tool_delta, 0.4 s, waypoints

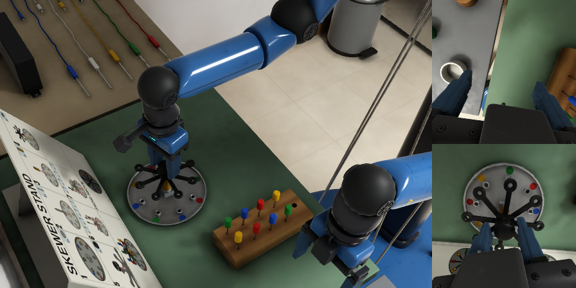R -81 852 654, 0 100 0, 76 0 -66, 40. L 207 823 404, -14 99 -10, -59 0 80, 94. Base. Camera 954, 2 77 64, 100 -3 0

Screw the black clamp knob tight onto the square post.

R500500499500500408500 B500500500
